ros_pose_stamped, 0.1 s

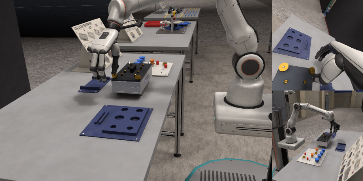R 640 156 108, -1 0 -100, 36 93 0, 64, tips 15 23 176, 34 108 178, 9 108 178, -14 57 94, -30 55 84. Base. Camera 251 1203 468, 23 -90 -37, -97 -23 -4
pose: {position: {x: 0.6397, y: 0.1559, z: 0.1081}, orientation: {x: -0.182, y: -0.983, z: 0.000, w: 0.003}}
gripper: {position: 0.0639}
thumb: {thumb_x: 0.0148, thumb_y: 0.0231, thumb_z: 0.1757}
index: {index_x: 0.0338, index_y: 0.1083, index_z: 0.1780}
middle: {middle_x: 0.0090, middle_y: 0.1084, middle_z: 0.1778}
ring: {ring_x: -0.0141, ring_y: 0.0573, ring_z: 0.0937}
little: {little_x: -0.0304, little_y: 0.0551, little_z: 0.0843}
base: {forward: 0.0000, left: 0.0000, turn_left: 0.000}

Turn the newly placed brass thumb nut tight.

pose: {position: {x: 0.6214, y: 0.1673, z: 0.1083}, orientation: {x: -0.182, y: -0.983, z: 0.001, w: 0.004}}
gripper: {position: 0.0749}
thumb: {thumb_x: 0.0198, thumb_y: 0.0141, thumb_z: 0.1757}
index: {index_x: 0.0338, index_y: 0.1123, index_z: 0.1780}
middle: {middle_x: 0.0090, middle_y: 0.1124, middle_z: 0.1778}
ring: {ring_x: -0.0140, ring_y: 0.0569, ring_z: 0.0932}
little: {little_x: -0.0298, little_y: 0.0554, little_z: 0.0840}
base: {forward: 0.0000, left: 0.0001, turn_left: 0.000}
